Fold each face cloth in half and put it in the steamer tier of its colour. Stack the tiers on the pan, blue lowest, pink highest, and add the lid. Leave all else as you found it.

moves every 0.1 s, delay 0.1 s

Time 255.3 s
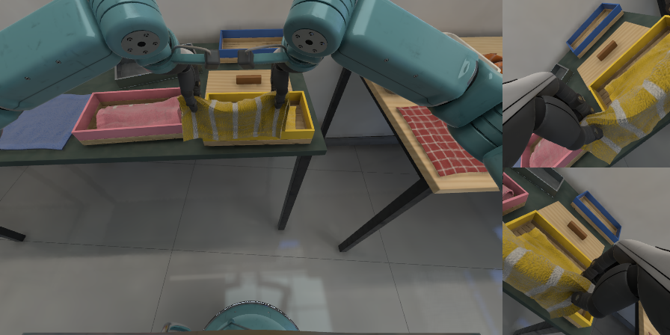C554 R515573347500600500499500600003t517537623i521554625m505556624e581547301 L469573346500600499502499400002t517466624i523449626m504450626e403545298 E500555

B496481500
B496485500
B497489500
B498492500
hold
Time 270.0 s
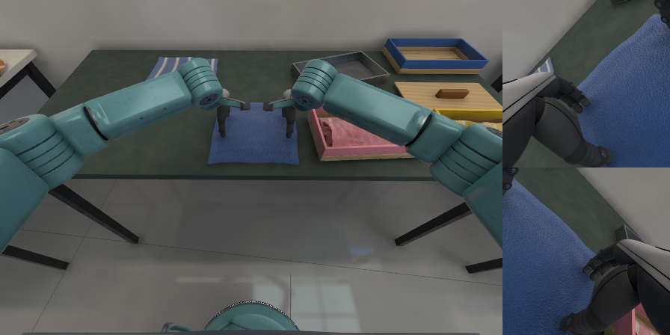C554 R527610368500600500503500600069t515504624i521589625m504589625e583563296 L480610369500600500497500400070t515496624i521411625m504411625e420561301 E500555

hold
R500500500
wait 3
R500501500 L500501500
R500502500 L500503500
R500503500 L500504500
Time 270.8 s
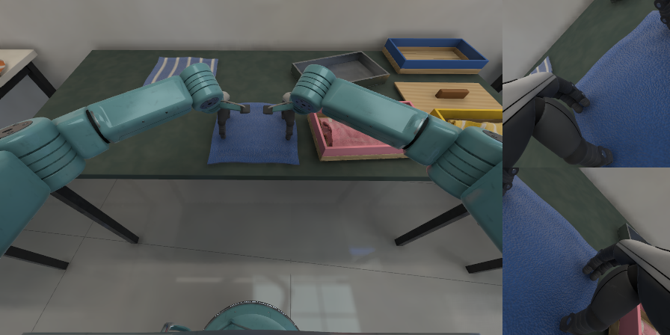C554 R527612368500600500503500600069t515504624i521589625m504589625e583564296 L480612369500600500497500400070t515496624i521411625m504411625e420562300 E500555

R500503500 L500503500
R500504500 L500503500
R500504500 L500503500
R500503500 L500503500
R500503500 L500503500
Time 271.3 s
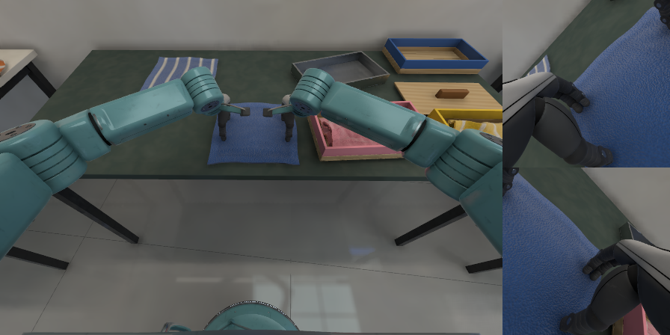C554 R527613368500600500503500600069t515504624i521589625m504589625e583565296 L480613369500600500497500400070t515496624i521411625m504411625e420562300 E500555

R500504500 L500504500
R500505500 L500504500
Rt501500500m501501500 L500504500
R500504500
Ri500501500
Lt500499500
Rt501501500
Ri500501501 L500504500m501499500
Rm500502501
Rt500506500i500495500m500495500 Lt500494500i500506500m500505500
